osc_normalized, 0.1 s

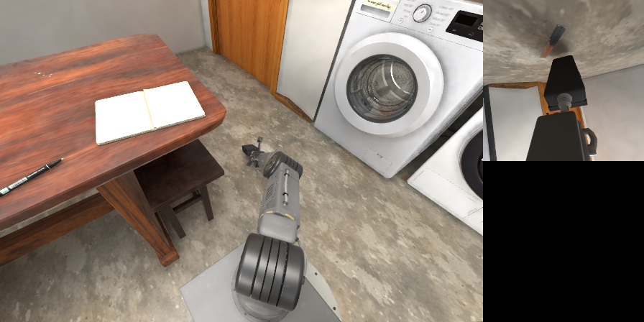R 639 -422 149, 73 -32 -61, 41 91 0, 0. Base. Head -35 50. Camera 3 108 1062, 53 -37 -77, -57 -82 0

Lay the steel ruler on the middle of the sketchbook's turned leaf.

[0.002, 0.000, -0.041, 0.000, 0.000, 0.000, 1.00, 0.000, 0.000, 0.000, 0.000, 0.000]
